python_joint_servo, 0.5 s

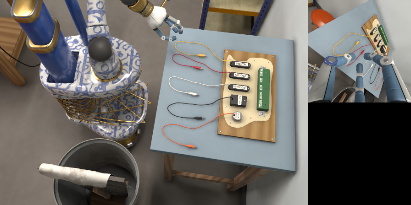R joints 79 -63 32 131 62 70 16, 401 10 133, 73 -16 -66, 15 -91 38, 25, tips 0 -20 146, 18 10 147, -18 10 147. Torso joints 300. Base. Camera 387 -739 1163, -5 39 -92, 100 6 -3
arm.servo_j([1.385, -1.103, 0.564, 2.280, 1.082, 1.214, 0.280])
arm.gripper.move(0.025)
arm.move_thumb(0.000, -0.020, 0.146)
arm.move_index(0.018, 0.010, 0.147)
arm.move_middle(-0.018, 0.010, 0.147)
torso.move(0.300)
base.move(0.000, 0.000, 0.000)

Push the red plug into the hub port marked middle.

arm.move_index(0.017, 0.010, 0.146)
arm.move_middle(-0.018, 0.010, 0.146)
base.move(0.035, 0.000, 0.001)
